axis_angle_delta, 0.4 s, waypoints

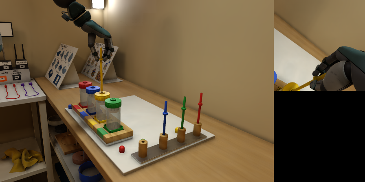R 463 -56 299, 2 -2 -100, 99 -16 2, 9, tips 15 34 124, 21 58 125, 4 58 125. Base. Camera 137 -797 418, 53 80 -30, 84 -55 2

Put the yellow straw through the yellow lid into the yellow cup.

position: 0.1 0.0 -1.5; rotation: 0.92 0.38 -0.12 0.1; gripper: 0.0; thumb: 0.2 1.4 -0.5; index: -0.1 -1.0 -0.4; middle: 0.0 -0.5 -0.2
base: 0.0 0.0 0.0
